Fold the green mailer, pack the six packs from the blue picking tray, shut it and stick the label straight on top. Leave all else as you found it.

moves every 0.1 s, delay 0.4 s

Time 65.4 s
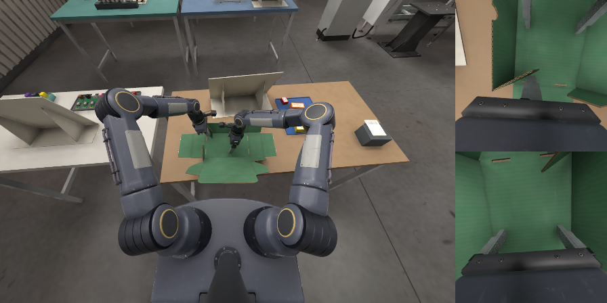C560 R503692371474597500499500600108e575596333 L474683381526597501502500400000e425579328 E500560

hold
L500499500
hold
hold
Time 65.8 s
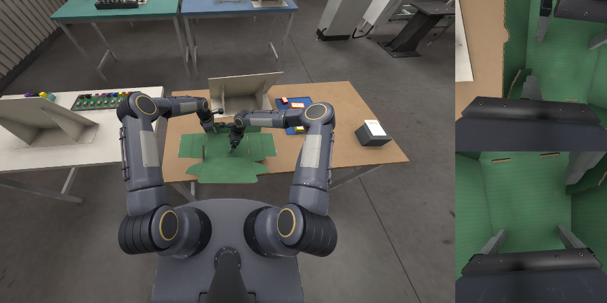C560 R503692371474597500499500600108e575596333 L481687389526597500502500400000e432586333 E500560

L493494489
L486489478
L476486475
L469487479e471484485
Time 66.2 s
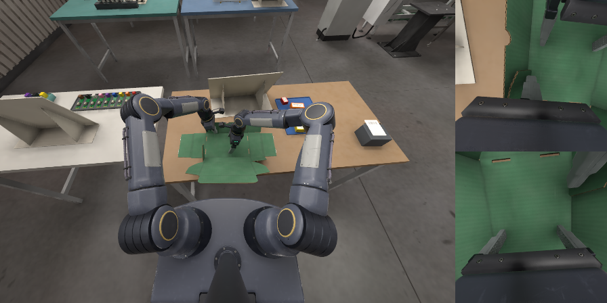C560 R503692371474597500499500600108e575596333 L482688390526597500502500400000e433587333 E500560

L464487490e471491486
L462488499e475495488
L462491509
L464495513499498500510
